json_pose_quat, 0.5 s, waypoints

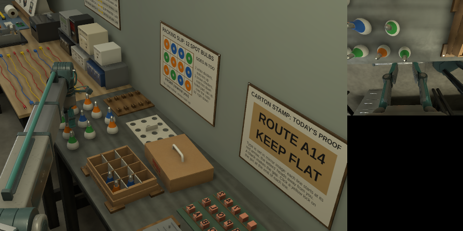R 754 264 950, 0 0 -100, -64 -77 0, 36. Base. Camera -489 -583 1868, 81 26 -52, 32 -95 2
{"arm": {"position": [0.754, 0.264, 0.950], "rotation": [0.002, 0.941, -0.339, 0.001], "gripper": 0.036}, "base": [0.000, 0.000, 0.000]}

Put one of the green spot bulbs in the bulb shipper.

{"arm": {"position": [0.756, 0.265, 0.902], "rotation": [0.000, 0.941, -0.339, 0.001]}}
